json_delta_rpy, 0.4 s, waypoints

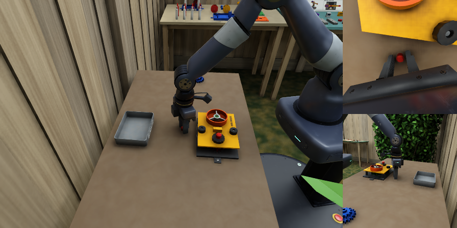R 542 -73 12, 0 0 -100, -19 98 0, 29. Base. Camera 671 557 617, -10 -76 -64, -99 14 -2

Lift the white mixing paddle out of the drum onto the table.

{"arm": {"position": {"x": -9.9, "y": 1.4, "z": 40.0}, "rotation": {"roll": 0.4, "pitch": 0.1, "yaw": -0.1}, "grip": 0.31}, "base": {"forward": -0.1, "left": 0.0, "turn_left": 0.0}}
